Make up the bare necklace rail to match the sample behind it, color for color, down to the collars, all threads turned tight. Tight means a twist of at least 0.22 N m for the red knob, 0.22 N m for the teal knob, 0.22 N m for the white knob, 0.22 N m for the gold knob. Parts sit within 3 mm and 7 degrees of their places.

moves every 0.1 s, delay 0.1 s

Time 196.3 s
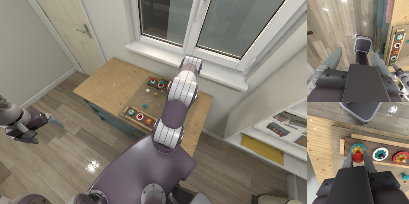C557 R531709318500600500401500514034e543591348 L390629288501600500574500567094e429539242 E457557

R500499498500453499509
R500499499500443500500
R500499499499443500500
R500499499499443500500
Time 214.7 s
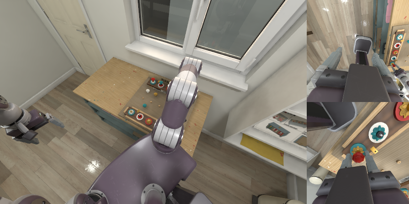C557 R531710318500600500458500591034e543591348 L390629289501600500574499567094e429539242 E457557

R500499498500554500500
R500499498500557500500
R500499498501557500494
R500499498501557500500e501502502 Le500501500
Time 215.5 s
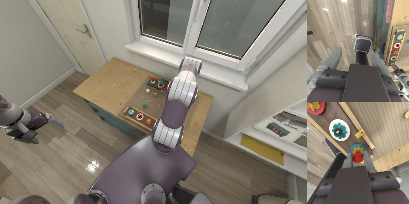C557 R531710318500600500593500537034e543591348 L390629288501600500574500567094e429539242 E457557

R500499498501558499500
R500499498500558499500
R499499498500558500500
R499499498500558500500
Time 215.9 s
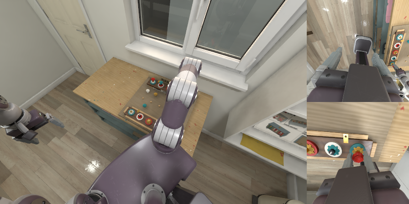C557 R531710318500600500589500455034e543591348 L390629289501600500574500567094e429539242 E457557

R499499498500557500500e500501503 Le500501500
R499499498500558500500
R499499498500558500500
R499499498500558500500
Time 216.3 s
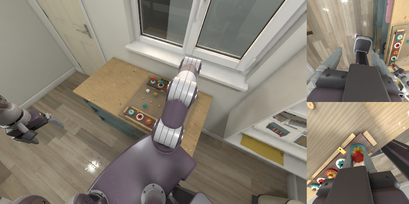C557 R531710318500600500528500404034e543591348 L390629289501600500574500567094e429539242 E457557

R499499498500559500500
R500499499501558500500
R500499498501558500500
R500499498500555500500
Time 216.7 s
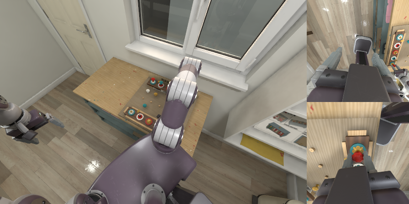C557 R531710318500600500448500415035e543591348 L391629288501600500574499567094e430539242 E457557

R500499498500536500500
hold
R500499498500503500500
hold
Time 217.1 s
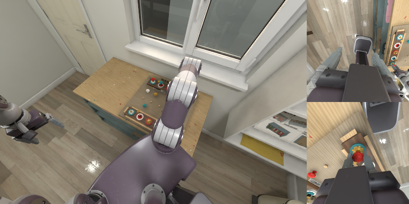C557 R531710318500600500424500436034e543591348 L390629288501600500574500567094e429539242 E457557

R500499498500504500500
R500499498500522500500
R499499498500539500500e499502503 Le500501500
R499499498500532500500
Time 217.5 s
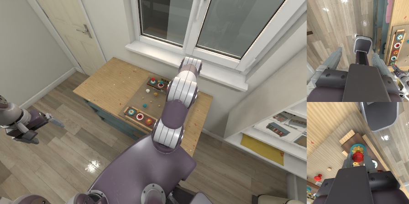C557 R531710318500600500409500459035e543591348 L390629289501600500574500567094e429539242 E457557

hold
R500499498500503500500
hold
R499499498500500500512
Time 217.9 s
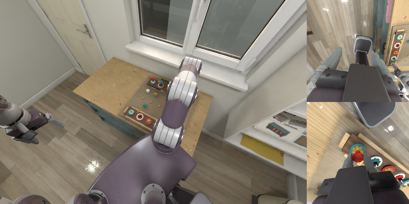C557 R531710318500600500404500471034e543591348 L390629289501600500574499567094e429539242 E457557

hold
hold
hold
R500500500500496500500
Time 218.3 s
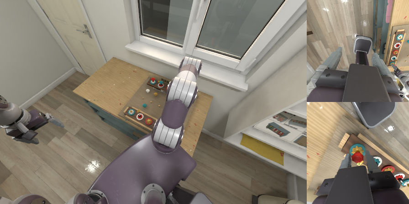C557 R530710318500600500404500471046e543591348 L390629289501600500574499567094e429539242 E457557

R500500500500477500500
R500499499500456500500
R500499499500445500500
R500499499500443500500
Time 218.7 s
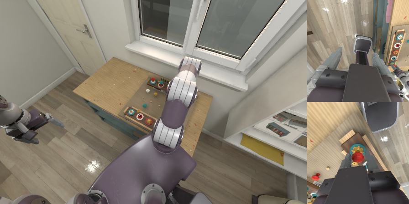C557 R530710318500600500425500434046e543591348 L390629289501600500574499567094e429539242 E457557

R500499499500443500500
R500499499500442500500
R501499499500442500500
R501497499500446500500
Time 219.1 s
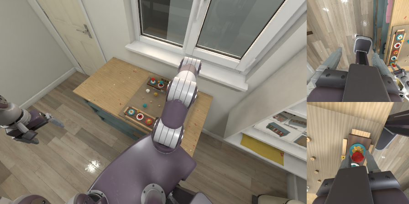C557 R531710318500600500509500400046e543591348 L390629289501600500574499567094e429539242 E457557

R500488499500465500500
R498478502500487500500
R495476518500494500500
R491481534500493500500
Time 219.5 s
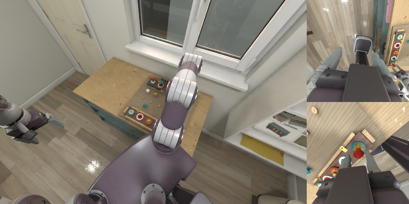C557 R530704319500600500540500408046e541586347 L390629289501600500574500567094e429539242 E457557

R487489546500491500500
R486496550500491500500
R486499553500491501500
R486499552500491501500
